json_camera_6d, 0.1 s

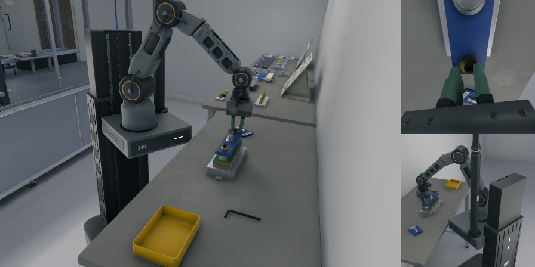R 140 -28 1068, -6 91 41, -98 -12 13, 20. Base. Camera 520, 6 -91 -41
{"arm": {"position": [0.140, -0.028, 1.068], "rotation": [-0.165, 0.397, -0.903, -0.985, -0.119, 0.128], "gripper": 0.020}, "base": [0.000, 0.000, 0.000]}

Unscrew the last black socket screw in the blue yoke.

{"arm": {"position": [0.142, -0.022, 1.055], "rotation": [-0.164, 0.397, -0.903, -0.985, -0.112, 0.130], "gripper": 0.019}, "base": [0.000, 0.000, 0.000]}
